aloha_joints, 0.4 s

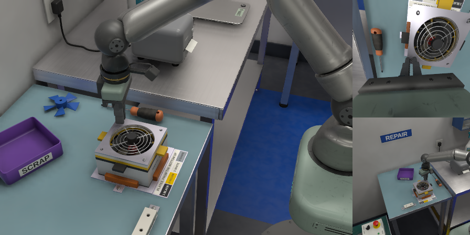R joints 15 40 49 86 -32 68 -152, 582 167 894, 0 0 -100, -21 98 0, 7. Torso joints 398. Base. Camera 191 894 1586, 24 -72 -65, -95 -32 0
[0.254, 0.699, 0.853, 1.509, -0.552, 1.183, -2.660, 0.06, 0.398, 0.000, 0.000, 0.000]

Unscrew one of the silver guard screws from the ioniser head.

[0.211, 0.673, 0.780, 1.510, -0.501, 1.162, -2.389, 0.16, 0.398, 0.000, 0.000, 0.000]
